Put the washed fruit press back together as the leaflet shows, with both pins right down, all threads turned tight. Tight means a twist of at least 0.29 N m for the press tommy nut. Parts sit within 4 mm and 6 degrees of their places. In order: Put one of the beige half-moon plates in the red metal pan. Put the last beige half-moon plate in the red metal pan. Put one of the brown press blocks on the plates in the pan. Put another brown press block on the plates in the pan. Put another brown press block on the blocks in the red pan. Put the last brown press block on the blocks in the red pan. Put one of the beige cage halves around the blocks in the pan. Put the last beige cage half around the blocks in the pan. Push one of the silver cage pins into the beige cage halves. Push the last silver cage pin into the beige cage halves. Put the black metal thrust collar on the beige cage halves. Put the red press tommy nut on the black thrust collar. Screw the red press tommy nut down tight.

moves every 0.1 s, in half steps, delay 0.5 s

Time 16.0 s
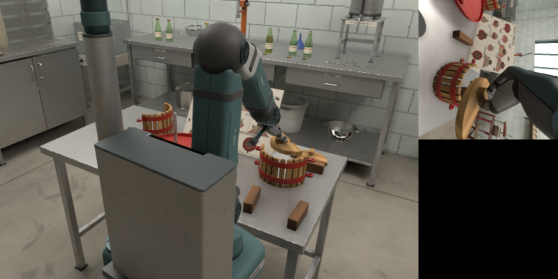C526 R561622513566572522468499595005t516533624i516560625m507545562e510529410

B500500564
B500500560
B500500555
B500500550
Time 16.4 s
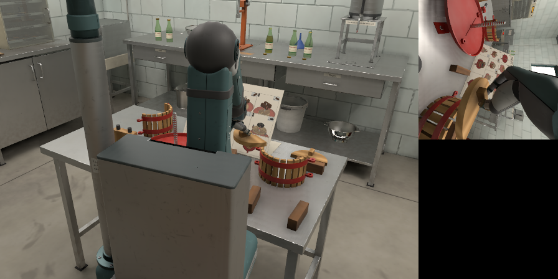C526 R532622524559572537447499585005t516533624i516560625m507545562e506529412

R501500498 B500500545
B500500540
R500498500 B500500534
B500500528
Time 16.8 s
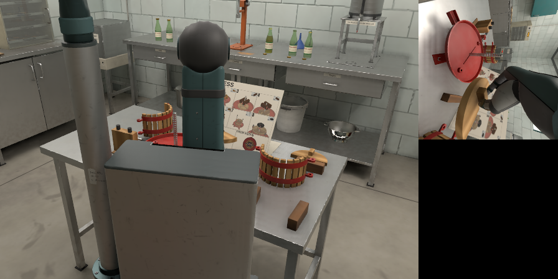C526 R506622528551572548432499573005t516533624i516560625m507545562e502529413

R502500501 B500500521
B500500515
B500500509
hold
